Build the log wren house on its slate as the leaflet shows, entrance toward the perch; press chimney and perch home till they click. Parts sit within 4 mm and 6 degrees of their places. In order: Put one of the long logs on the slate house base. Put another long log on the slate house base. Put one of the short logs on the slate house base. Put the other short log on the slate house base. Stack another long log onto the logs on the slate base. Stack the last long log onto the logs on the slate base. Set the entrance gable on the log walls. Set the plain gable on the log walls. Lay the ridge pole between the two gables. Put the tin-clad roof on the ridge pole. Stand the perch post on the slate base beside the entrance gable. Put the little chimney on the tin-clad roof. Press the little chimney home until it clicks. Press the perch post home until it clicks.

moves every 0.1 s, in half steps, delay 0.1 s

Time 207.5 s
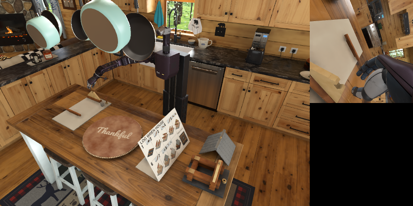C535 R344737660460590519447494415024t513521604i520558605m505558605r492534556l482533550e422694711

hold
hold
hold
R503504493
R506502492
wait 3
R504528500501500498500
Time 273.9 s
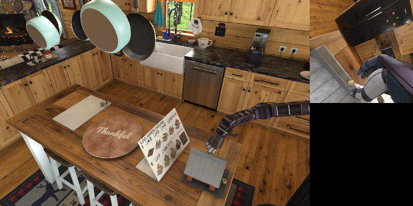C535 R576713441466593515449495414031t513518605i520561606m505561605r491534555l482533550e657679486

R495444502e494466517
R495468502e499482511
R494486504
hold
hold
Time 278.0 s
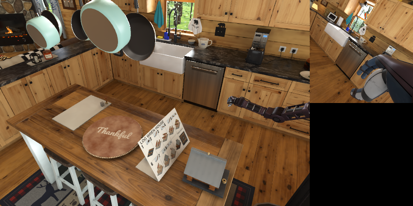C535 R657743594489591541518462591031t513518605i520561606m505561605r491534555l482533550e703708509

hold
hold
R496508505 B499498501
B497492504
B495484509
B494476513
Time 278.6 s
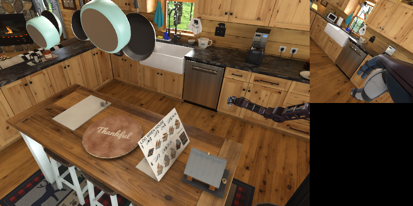C535 R656743595489591541517461591031t513518605i520561606m505561605r491534555l482533550e703708512

B492469516
B489463519
R492508507 B487458523
B487453525
B486448527
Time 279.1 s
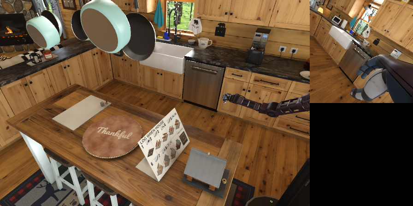C535 R647743608486591540511462592031t513518605i520561606m505561605r491534555l482533550e700707530

R490510506 B486445529
B485443530
B485441531
B485443530
B485444530
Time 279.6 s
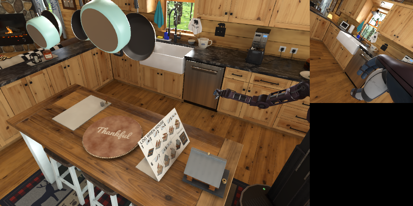C535 R631743627481591538501462592031t513518605i520561606m505561605r491534555l482533550e692707555

B486447528
B487449526
R493506501 B488453524
B489460521
B491465520
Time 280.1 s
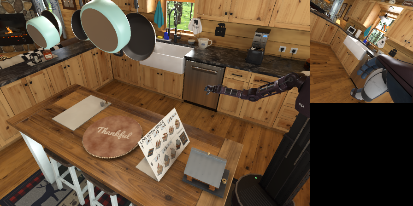C535 R616743643478591536492462592031t513518605i520561606m505561605r491534555l482533550e684708576

B494472517
R498514523 B495479511
B496487506
hold
R490502498 B500498501
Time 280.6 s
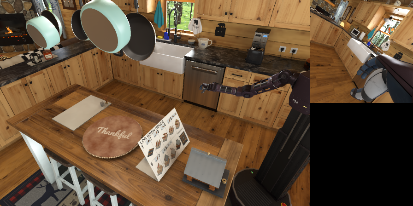C535 R608744649476591534488462592031t513518605i520561606m505561605r491534555l482533550e680707585

B501496502
R488508506 B501492504
B501488506
R489514515 B501483508
B501480510
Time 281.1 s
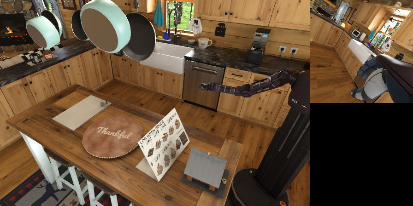C535 R604743650476591534486462591031t513518605i520561606m505561605r491534555l482533550e675706588

B502476512
B503473513
B504468514
B505465515
B506463519
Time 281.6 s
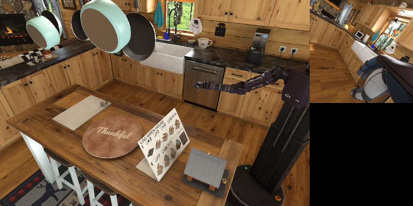C535 R592744658474591532482463591031t513518605i520561606m505561605r491534555l482533550e664707596

B506461522
B504459523
R497502492 B504456524
R502504501 B504453525
B504450526
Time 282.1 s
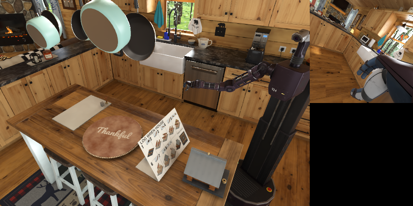C535 R569743660472591531475462589031t513518605i520561606m505561605r491534555l482533550e649708604

B504448526
R499504493 B507443528
B508441528
R519490493 B506442530
B506442530
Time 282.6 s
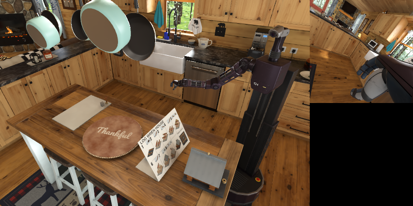C535 R535745667469591527465462586031t513518605i520561606m505561605r491534555l482533550e624711622

B506440531
B506439532
B507438532
B508437532
B508436533
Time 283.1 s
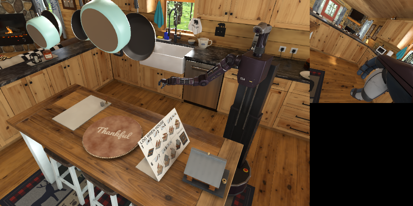C535 R505742670465590524456461581031t513518605i520561606m505561605r491534555l482533550e591709634

B508436533
R490510498 B507436533
B507435533
B507437532
R497506496 B507438532
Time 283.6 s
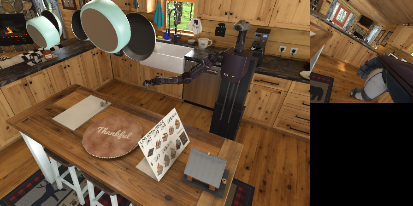C535 R467743668463591519446462575031t513518605i520561606m505561605r491534555l482533550e558708643

B507438532
R492510494 B507440531
B507441530
B506441530
B506444529
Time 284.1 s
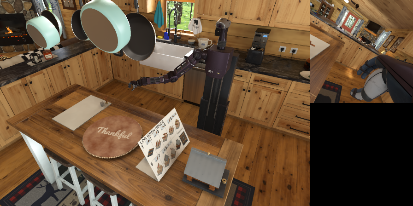C535 R433743661461591515437462568031t513518605i520561606m505561605r491534555l482533550e527708648

B506446528
B506447527
B506449526
B505453524
B504456523
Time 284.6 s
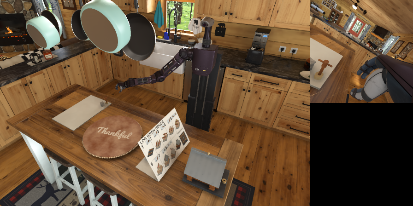C535 R405743653459591511431462561031t513518605i520561606m505561605r491534555l482533550e500708649

B504458522
B504460521
B504464519
B506466519
B506469517
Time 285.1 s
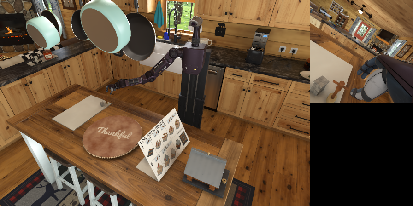C535 R385743644458591508426461556031t513518605i520561606m505561605r491534555l482533550e480708649

R487514505 B505473515
B503476512
R490508506 B501480509
B500484507
R496504498 B499489505
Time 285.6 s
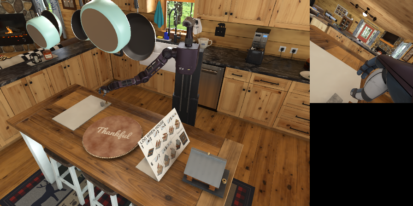C535 R372743638458591505424462552031t513518605i520561606m505561605r491534555l482533550e468708648

B499492503
B500495502
hold
hold
hold
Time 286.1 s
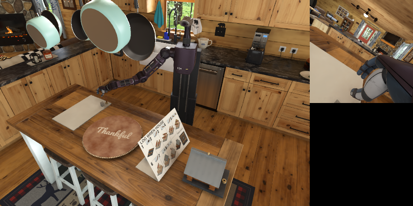C535 R369743637458591505423462551031t513518605i520561606m505561605r491534555l482533550e466708648

hold
hold
hold
hold
R491508496
hold
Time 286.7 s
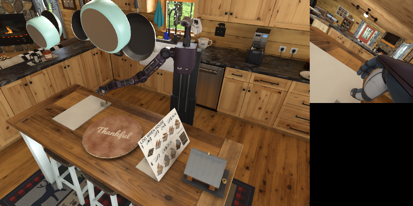C535 R369743637458591505423462551031t513518605i520561606m505561605r491534555l482533550e465708648

hold
R506504510500500496500t500503500i500498500m500499500
R522500524502502492500t500510498i500494499m500496499r500500499l500500499
R541496544502504487500t500505499i500496499m500498499r501500500l500501500
R551494555501506485500t501512497i499493498m500494498r500500498l500500499
R547496551501504485500t500501500i500499500m500499500r500500501l500500501
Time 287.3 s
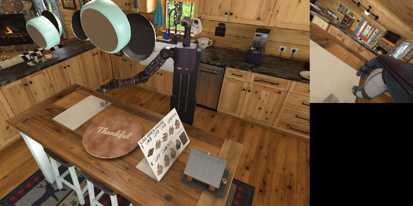C535 R376742643464593506422466552020t513524604i520556605m505558604r492534555l482533549e471712656

R533498538502502490500t500507498i500496499m500496499r500500499l500500499
R514502518503502495500t499493502i501503501m500501502r500500501l500500501
hold
R495506497m500502501
hold
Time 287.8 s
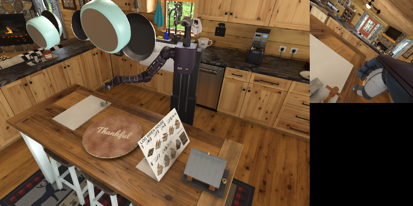C535 R383740650469595508421470553021t512523604i520556605m505557606r492534555l482533550e474714660

hold
hold
hold
R493508497
hold
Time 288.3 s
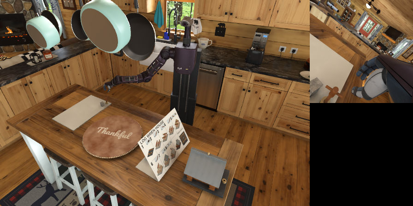C535 R383741650470595508421470553023t512521605i520557605m505557605r492534555l482533550e474714660

hold
R495506497
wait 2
R488520488
R481534475498500499500
R477542469
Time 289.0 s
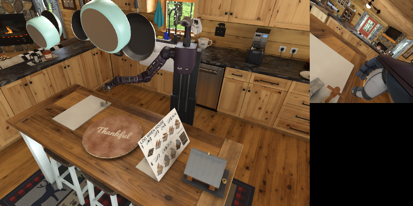C535 R382743649470595507421471554023t512521605i520557605m505557605r492534555l482533550e473714658

R477540469498498499500
R483528479
hold
hold
hold
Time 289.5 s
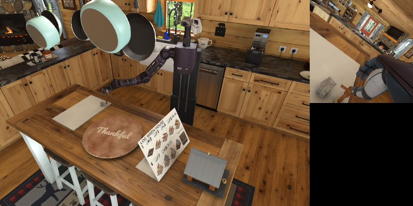C535 R379748645470595506420471553023t512521605i520557605m505557605r492534555l482533550e472713654

hold
R495522497503500499500
R495536497
R493546497
R493546497500502500500
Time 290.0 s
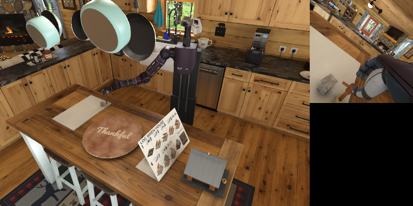C535 R380753645470595507420471553023t512521605i520557605m505557605r492534555l482533550e472713653

R493542497
R493536497
hold
R493514497
hold
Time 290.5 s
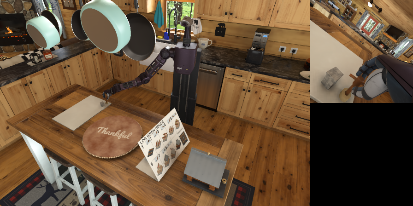C535 R380758645470595507421471553023t512521605i520557605m505557605r492534555l482533550e471713651

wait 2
Rt500507500i500495500m500495500
hold
Ri500495500m500495500
Rt500506500i500495500m500495500
Rt500501500i500495500m500495500
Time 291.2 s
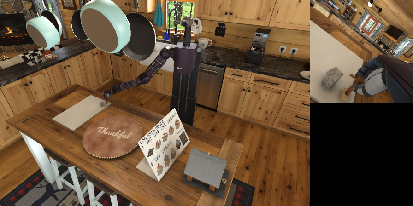C535 R380758645470595507421471553012t512527605i520552606m505552605r492534555l482533550e471713651

Rt501504499i499499500m500499500
Rt501508497i499498499m500498498r500500498l500500498
Rt501509497l501500498
R492502498t501509497i499495498m500496498r500500497
R495490497t500508498l501500498
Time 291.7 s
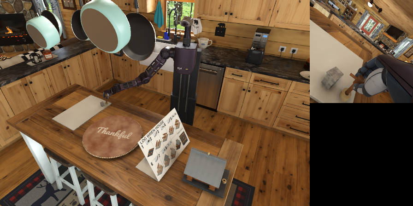C535 R379758645470595507421471553010t513529604i520552606m505552605r492534553l482533548e471713651

R497472496500498500500
R503454493500496500500r500500498l500500498e525514545
R519452483501490503500
R544466468500480504500
R566486458499472506500
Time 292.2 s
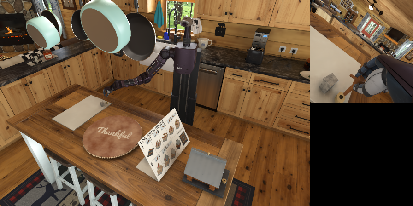C535 R384748642468595505417469547010t512528605i520551605m505551605r492534551l482533546e476716657

R576496452499468506500
R581502450501466507500e581526563
R579504449501464507500m500496499r500501499l500501499
R579506449499464506500
R579506449499464506500
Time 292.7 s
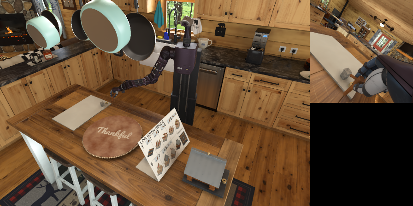C535 R405746630462592495409463522010t512528605i520551605m505551605r492534550l482534545e493722668

R570504455499470506500
R552504465500476504500
R531506477499486502500e532498535
hold
R498506495500498500500
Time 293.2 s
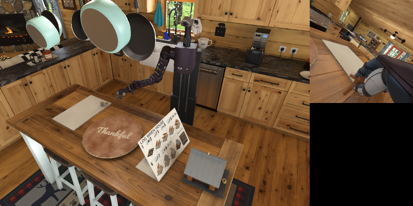C535 R417745622460591489408460506010t512528605i520551605m505551605r492534550l482534545e500723673

hold
R497506496
hold
B500503500
B500508499
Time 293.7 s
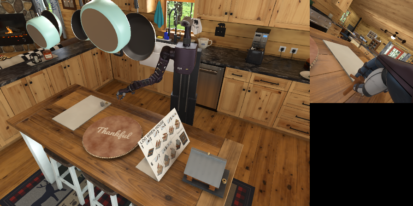C535 R417746622460591488408460506010t512528605i520551605m505551605r492534550l482534545e500723673

B499514498
Rt502509498r500501499 B499519497
B499525496
B499530495
B499536495
